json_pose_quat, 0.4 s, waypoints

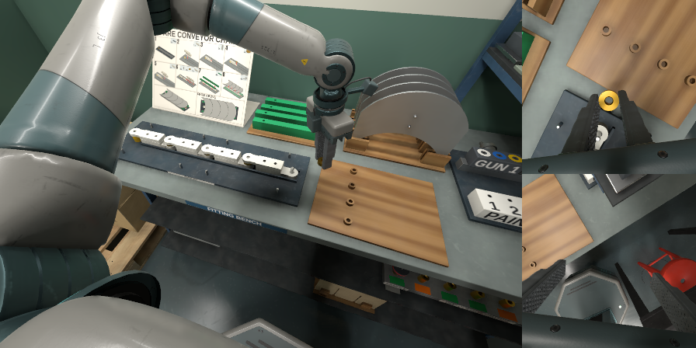R 419 -283 312, 7 -10 -99, -54 -84 4, 128. L 596 70 88, 10 -11 -99, -72 -69 0, 29. Base. Head 26 48. Camera 126 33 513, 61 29 -74, 43 -90 0
{"right": {"position": [0.419, -0.283, 0.312], "rotation": [0.036, 0.958, -0.281, 0.049], "gripper": 0.128}, "left": {"position": [0.596, 0.070, 0.088], "rotation": [0.029, 0.917, -0.392, 0.067], "gripper": 0.029}, "base": [0.000, 0.000, 0.000], "head": [0.448, 0.830]}

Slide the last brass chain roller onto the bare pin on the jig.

{"right": {"position": [0.419, -0.282, 0.312]}, "left": {"position": [0.568, 0.145, 0.078], "rotation": [0.033, 0.895, -0.440, 0.064], "gripper": 0.000}}
